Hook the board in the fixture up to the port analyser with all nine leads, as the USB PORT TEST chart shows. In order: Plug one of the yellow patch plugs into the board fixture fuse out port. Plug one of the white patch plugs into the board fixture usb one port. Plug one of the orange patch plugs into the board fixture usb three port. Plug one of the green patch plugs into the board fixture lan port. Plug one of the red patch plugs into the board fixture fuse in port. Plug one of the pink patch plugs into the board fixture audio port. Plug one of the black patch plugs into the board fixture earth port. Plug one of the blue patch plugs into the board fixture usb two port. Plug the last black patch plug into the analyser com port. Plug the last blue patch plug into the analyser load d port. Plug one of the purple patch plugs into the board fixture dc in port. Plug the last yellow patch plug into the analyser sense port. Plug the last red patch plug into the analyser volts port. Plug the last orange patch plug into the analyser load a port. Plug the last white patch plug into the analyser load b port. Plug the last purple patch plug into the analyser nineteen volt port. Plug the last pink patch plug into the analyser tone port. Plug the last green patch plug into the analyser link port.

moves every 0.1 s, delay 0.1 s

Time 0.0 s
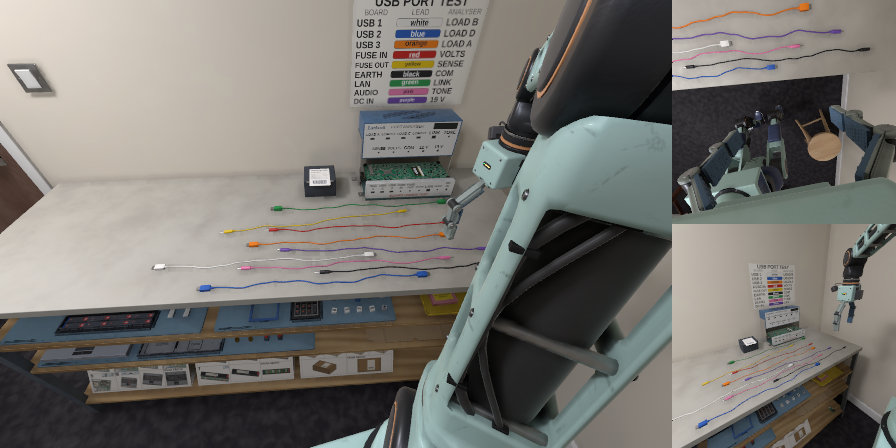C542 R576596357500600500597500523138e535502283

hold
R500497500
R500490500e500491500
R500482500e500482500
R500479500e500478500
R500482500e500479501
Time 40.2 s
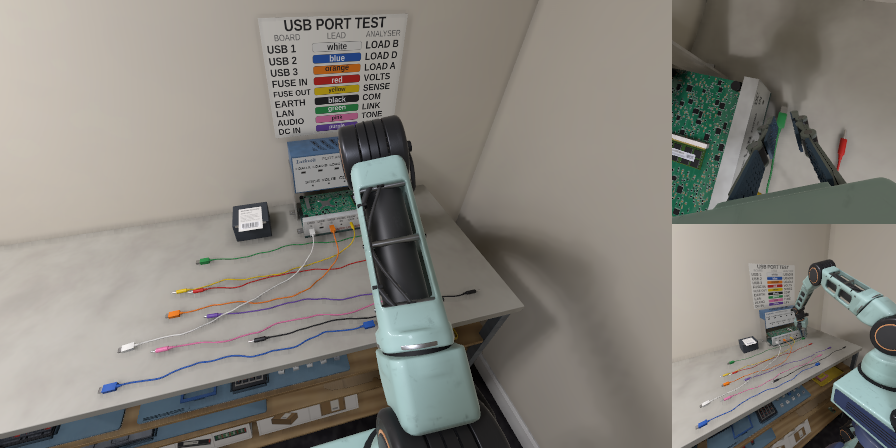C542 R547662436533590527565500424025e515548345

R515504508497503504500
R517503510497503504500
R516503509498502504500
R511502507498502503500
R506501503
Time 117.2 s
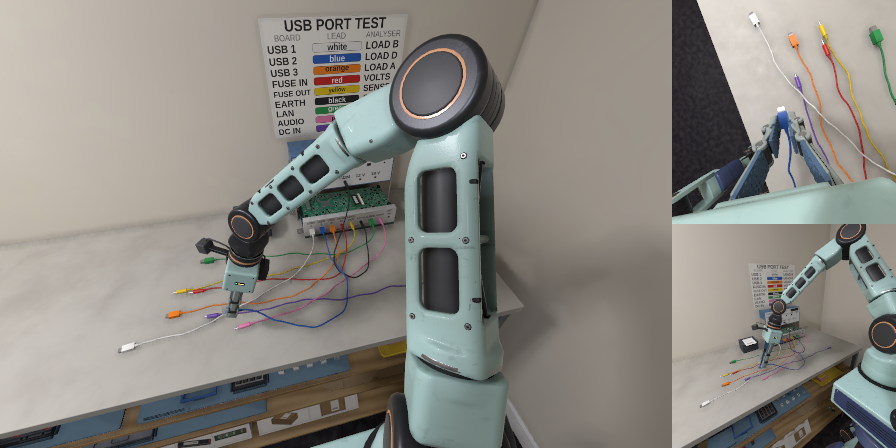C542 R445645349465594498494500600014e530523327

R536484548500519499500
R536484547500519499500
R536484548500520500500
R537483547500519500500
R537483548501519499500e512498495
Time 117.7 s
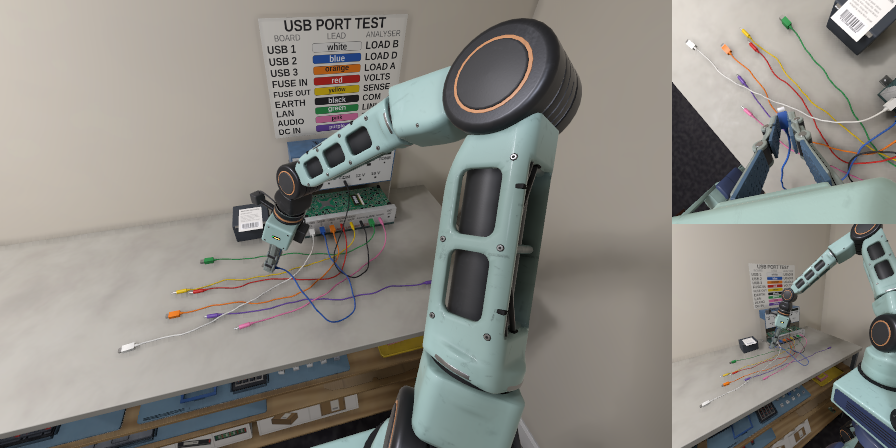C542 R465636375467594510530501595014e542520322

R536484548501519499500e509500497
R536485546500519500500
R536483547500519500500
R536483547501519499500
R536484547501519499500
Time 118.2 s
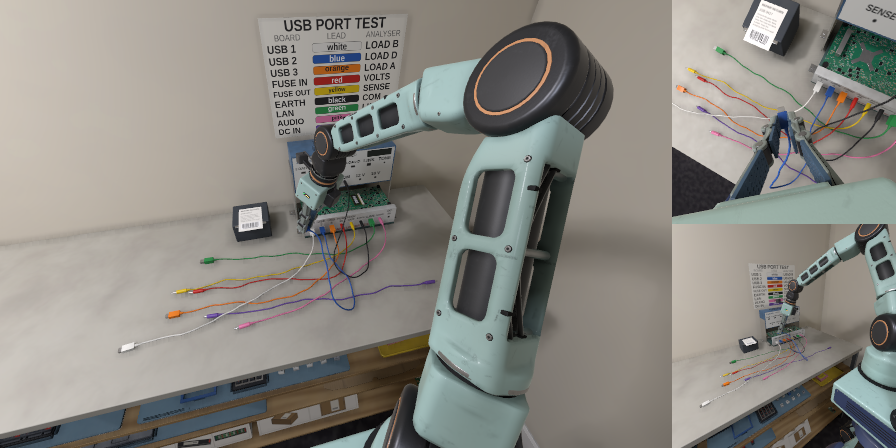C542 R486626401473594521562501578014e547520321

R536484546501519500500
R537483548500519500500
R536484547500519500500
R536484547501519499500
R537485547501519499500
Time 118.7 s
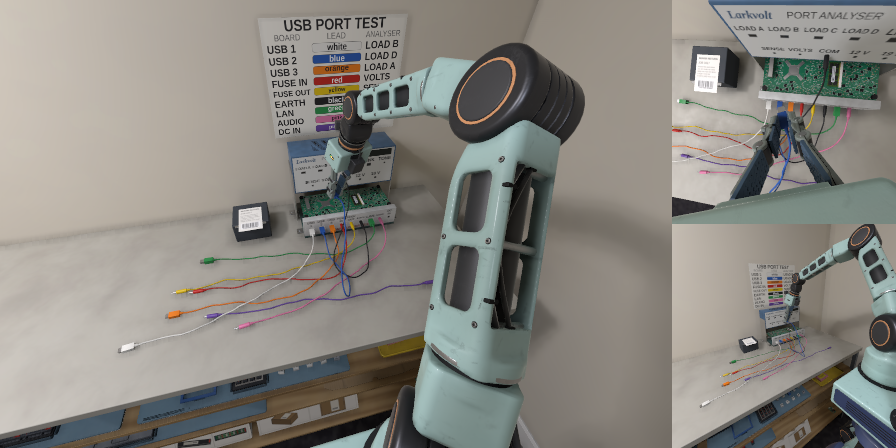C542 R506617426482594528586501551014e546525326

R535488548501519499500
R531494549501518499500
R520504541501512499500
R509513531501507500500
R502514520
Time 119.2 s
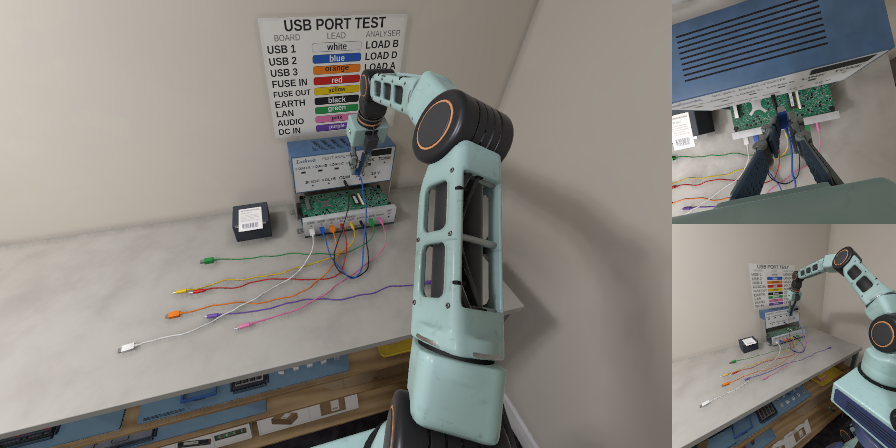C542 R521614449491594532597501525014e542539339

R498511512
R498505507
R498501505
R499500504
hold
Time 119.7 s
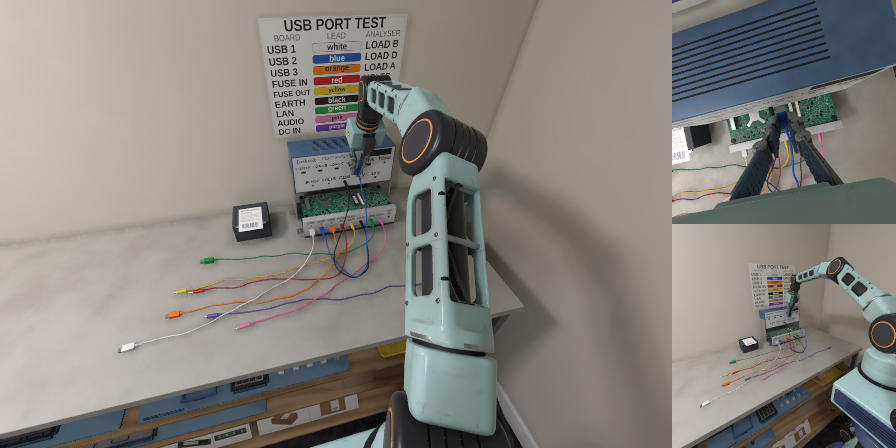C542 R521618455492594533597500523014e539547345

R500501502
R500499501
hold
hold
hold
R500499502
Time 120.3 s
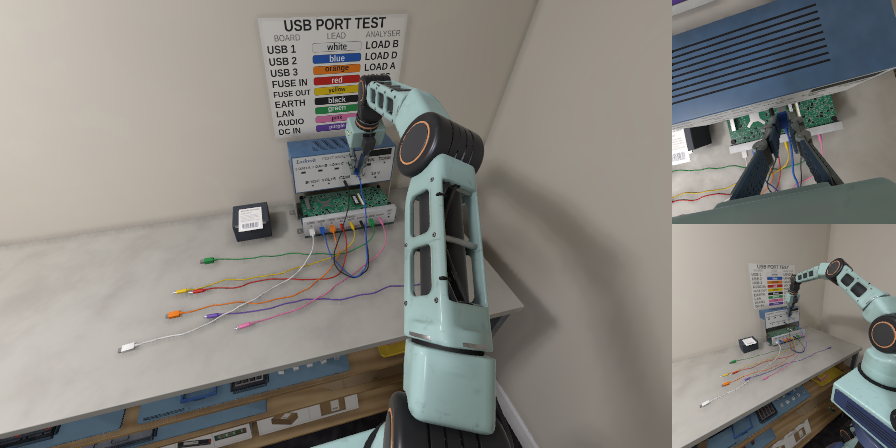C542 R521618455492594533597500523014e539548346

R500498503
R499498504
R498499505
R498500506
R498500507502500500500
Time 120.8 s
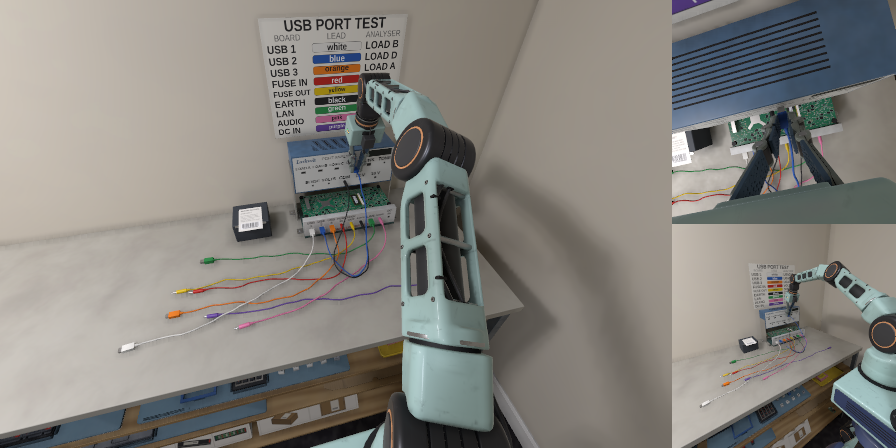C542 R521617457492594533597500523014e537550347

R498500507
R498500508
R498499510502500500500
R498499511
R498499510
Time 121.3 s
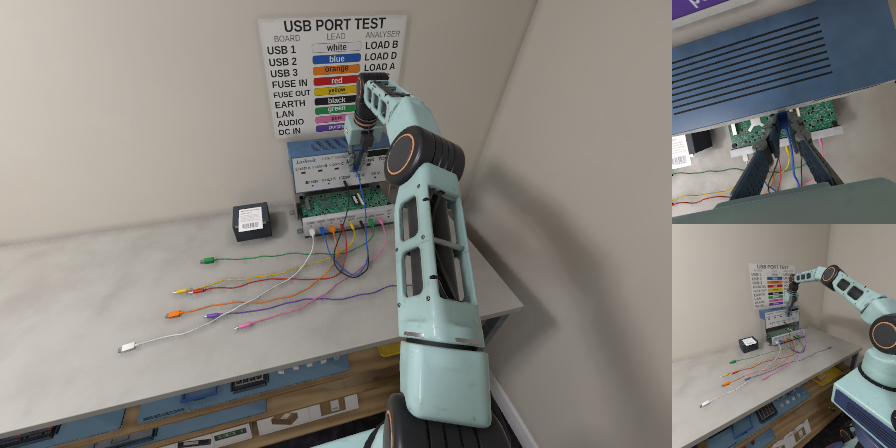C542 R520618460492594533597500524014e535554349

R498499507503500501500
hold
hold
R499500503501500500500
R500500499
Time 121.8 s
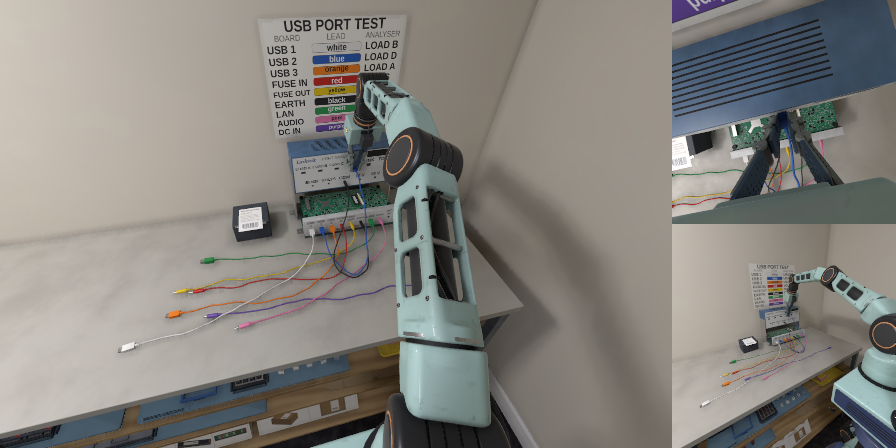C542 R520618460492594533597500523014e535555350

R501500498
R501500498500500500500
hold
hold
R500500498499500500510
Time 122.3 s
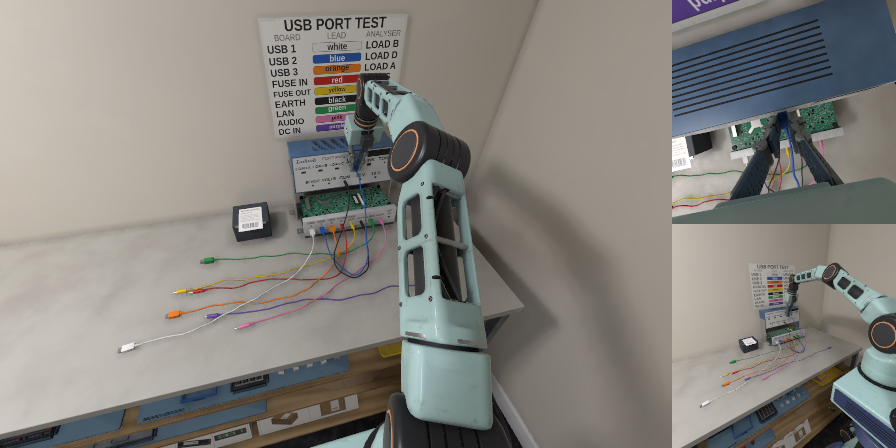C542 R520618459492594534597500523014e536552348

R500500498499500500508
hold
hold
R502493497500501500500
R505480490500503500500
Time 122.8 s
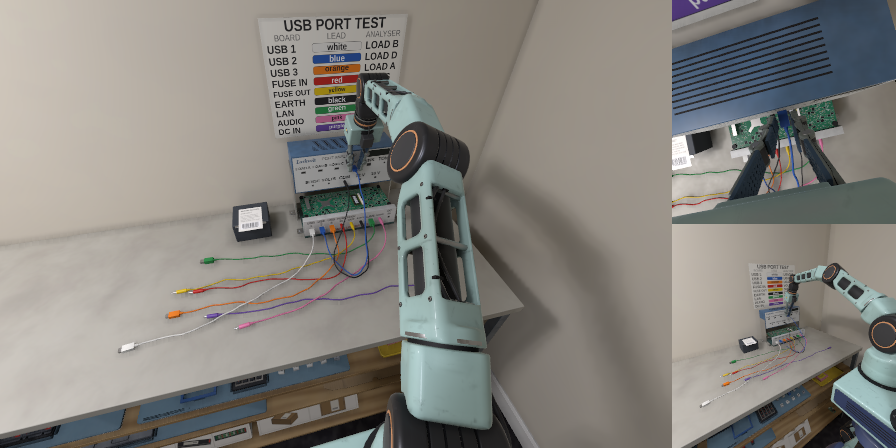C542 R520617458492594533597500523022e536552348

R511479480500508500500e512469482
R520494469499516500500e516459473
R526511462499523500527e512458469
R529521459499526500500
R530526457498527500500
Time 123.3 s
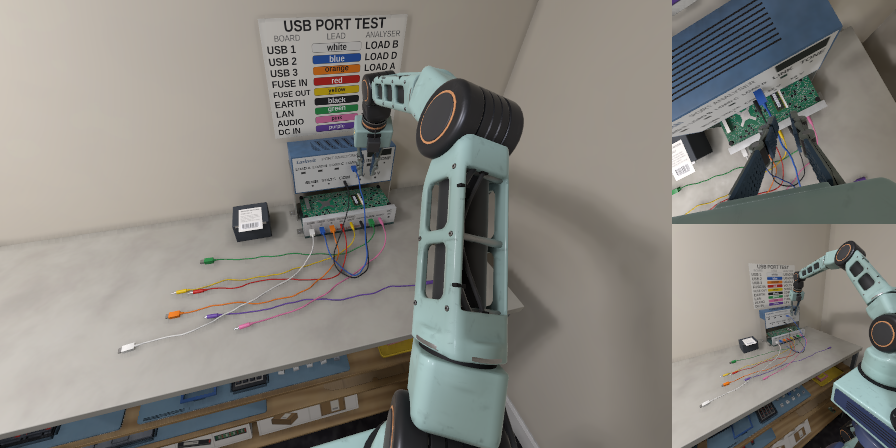C542 R529615444502594535600500495024e541534337

R531529457498528500500
R530529457498528500500
R530529457498529501500
R530529457498529501500
R530529457499528500500
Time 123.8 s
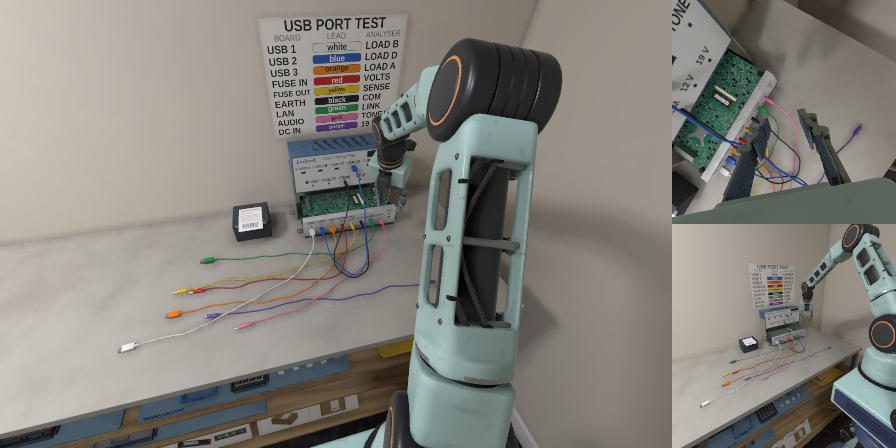C542 R546631420517595528583501445049e539522325

R529528458499528500500
R530528457499528500500
R531529457498528500500e499501501
R530531457498527501500
R529533459499525501500
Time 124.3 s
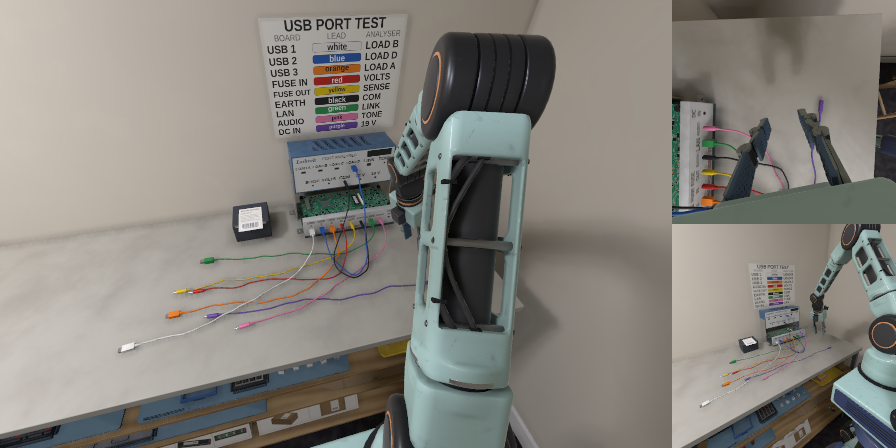C542 R562646397528595514545500410049e535520323

R523532466500517500500
R517529475499510500500
R511522484
R506514492
R502508495500500499500
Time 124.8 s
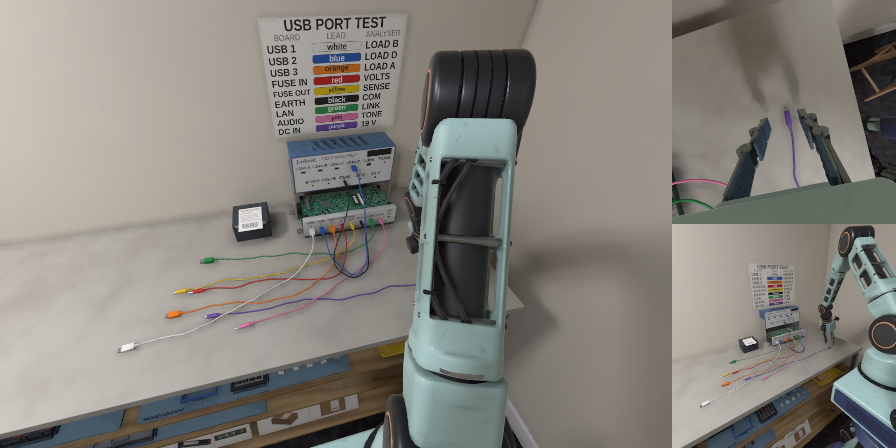C542 R572661382529595507523500403049e536524327

R501504498
R500501500
hold
hold
R499503500500502500470
R498506500500505499500
